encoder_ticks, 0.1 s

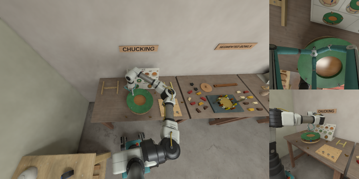R joints 86 27 -76 76 -99 99 -18, 605 -70 109, -1 0 -100, -42 -91 0, 19, tips 0 -15 166, 14 8 166, -14 8 166. Torso joints 331. Base. Head -10 58. Camera 90 -18 1007, 52 -9 -85, -17 -98 0
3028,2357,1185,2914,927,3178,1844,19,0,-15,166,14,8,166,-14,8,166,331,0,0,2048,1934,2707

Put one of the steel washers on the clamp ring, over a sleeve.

3015,2353,1179,2901,916,3161,1834,4,0,-10,164,7,4,162,-8,4,162,331,0,0,2048,1935,2708
